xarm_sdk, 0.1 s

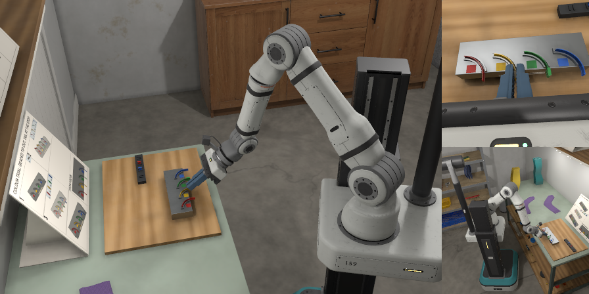R -80 -533 837, 30 -71 -63, -92 -39 0, 4. Base. Camera 1151 -165 1877, -80 -17 -57, -19 98 -4
arm.set_servo_cartesian([-80.1, -532.6, 836.8, 180.0, -50.8, -67.2])
arm.set_gripper_position(28)
base.move(0.0, 0.0, 0.0)

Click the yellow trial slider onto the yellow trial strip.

arm.set_servo_cartesian([-78.3, -536.7, 837.5, 179.9, -50.8, -67.1])
arm.set_gripper_position(0)
